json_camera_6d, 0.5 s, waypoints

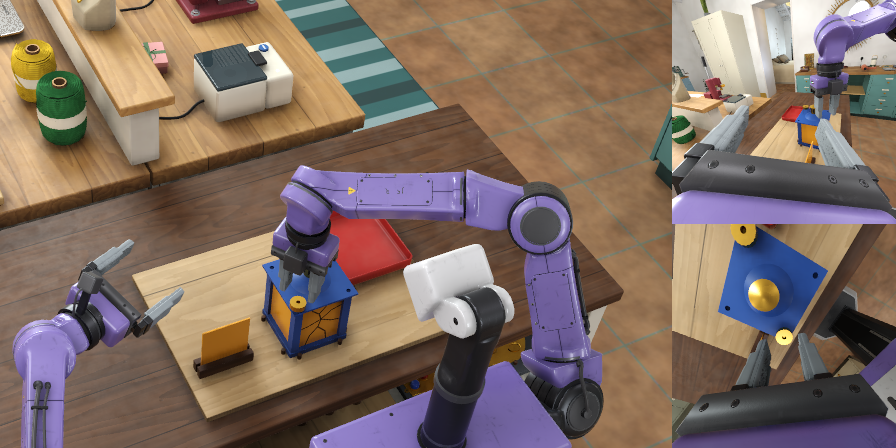R -58 102 1818, -10 69 71, 90 37 -23, 40. L -275 73 1652, 58 -49 65, 73 67 -14, 94. Camera 1566, 10 -69 -71
{"right": {"position": [-0.058, 0.102, 1.818], "rotation": [0.422, -0.619, 0.662, 0.901, 0.371, -0.227], "gripper": 0.040}, "left": {"position": [-0.275, 0.073, 1.652], "rotation": [0.371, -0.558, -0.742, 0.727, 0.671, -0.142], "gripper": 0.094}}

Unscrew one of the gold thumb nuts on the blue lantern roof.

{"right": {"position": [-0.063, 0.128, 1.844], "rotation": [0.422, -0.619, 0.663, 0.901, 0.371, -0.226], "gripper": 0.040}, "left": {"position": [-0.275, 0.073, 1.652], "rotation": [0.371, -0.558, -0.742, 0.727, 0.671, -0.142], "gripper": 0.094}}
